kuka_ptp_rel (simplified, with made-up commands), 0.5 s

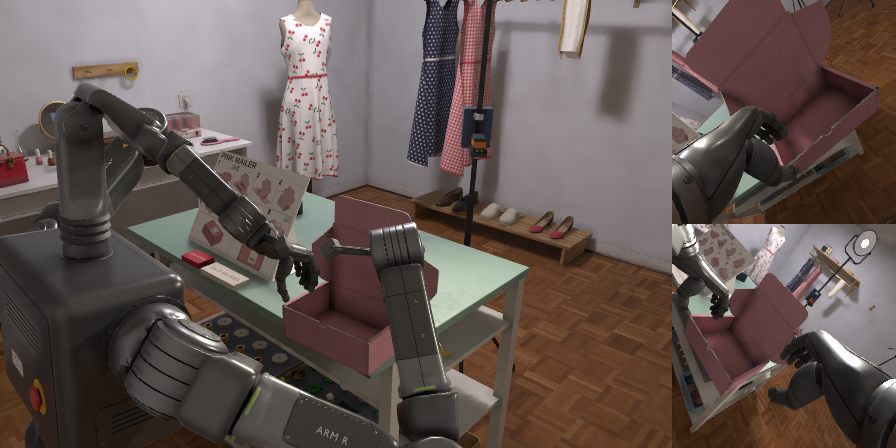R joints 57 48 -22 123 68 -78 15, 482 -171 1033, 27 21 -94, 74 58 34, 48, tips 16 16 124, 21 79 125, 4 79 125, -13 78 121, -27 80 110. L joints 126 29 -119 123 62 -67 100, 461 70 935, 5 0 -100, -100 4 -5, 47, tips 15 -16 124, 21 -78 125, 4 -78 125, -12 -78 122, -27 -80 109. Torso joints 228. Base. Camera -204 -765 1516, 63 68 -37, 73 -68 0

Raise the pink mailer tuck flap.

R: PTP_REL {A1 0.02, A2 -0.04, A3 -0.03, A4 -0.07, A5 -0.03, A6 0.02, A7 -0.04}
R: GRIP(24.3)
R: SET_thumb({thumb_x 29.8, thumb_y 83.0, thumb_z -51.1})
R: SET_index({index_x 4.6, index_y 53.1, index_z -23.7})
R: SET_middle({middle_x -0.2, middle_y 65.4, middle_z -17.7})
R: SET_ring({ring_x -4.3, ring_y 59.9, ring_z -18.3})
R: SET_little({little_x -11.6, little_y 37.5, little_z -19.7})
L: GRIP(47.3)
